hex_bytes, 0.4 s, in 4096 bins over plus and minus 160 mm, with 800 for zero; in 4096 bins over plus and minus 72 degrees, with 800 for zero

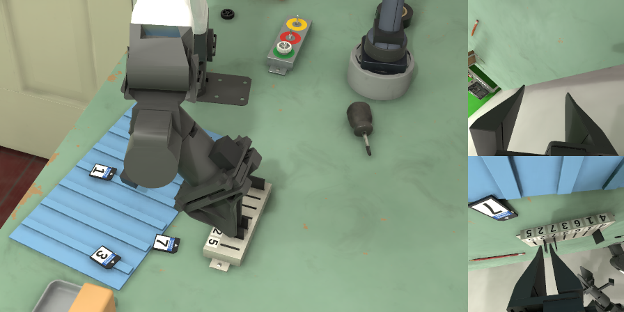R 19 766 626, 66 72 -20, 31 -1 95, 14. L 462 682 629, -22 78 -58, 87 43 25, 75. Camera 801, 2 71 70, 100 -3 0

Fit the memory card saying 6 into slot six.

80F8317FD7EF809816D01800800800800800800000
